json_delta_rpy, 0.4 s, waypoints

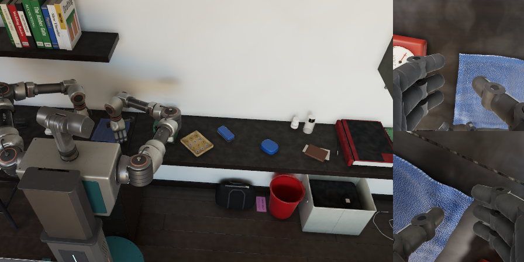R 537 -27 40, 0 0 -100, -88 -48 0, 30, tips 0 -25 145, 23 23 146, 0 23 147, -23 23 146. L 527 148 113, 0 0 -100, 100 -3 0, 29, tips 0 24 145, 23 -23 146, 0 -23 146, -23 -23 146. Base. Camera -795 -532 1476, 70 4 -71, 7 -100 2

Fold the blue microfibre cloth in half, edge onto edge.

{"right": {"position": {"x": -0.9, "y": -0.3, "z": -4.4}, "rotation": {"roll": 0.0, "pitch": -0.1, "yaw": -26.0}, "thumb": {"thumb_x": 0.0, "thumb_y": -0.9, "thumb_z": 0.1}, "index": {"index_x": 0.0, "index_y": -0.5, "index_z": 0.1}, "middle": {"middle_x": 0.0, "middle_y": -0.5, "middle_z": -0.1}, "ring": {"ring_x": 0.0, "ring_y": -0.5, "ring_z": 0.1}}, "left": {"position": {"x": 14.8, "y": -15.0, "z": -66.7}, "rotation": {"roll": 0.3, "pitch": -0.3, "yaw": -1.3}, "grip": 0.24, "thumb": {"thumb_x": 0.0, "thumb_y": 0.3, "thumb_z": 0.1}, "index": {"index_x": 0.0, "index_y": -0.4, "index_z": 0.1}, "middle": {"middle_x": 0.0, "middle_y": -0.4, "middle_z": 0.1}, "ring": {"ring_x": 0.0, "ring_y": -0.4, "ring_z": 0.1}}, "base": {"forward": 0.0, "left": -0.2, "turn_left": 0.0}}
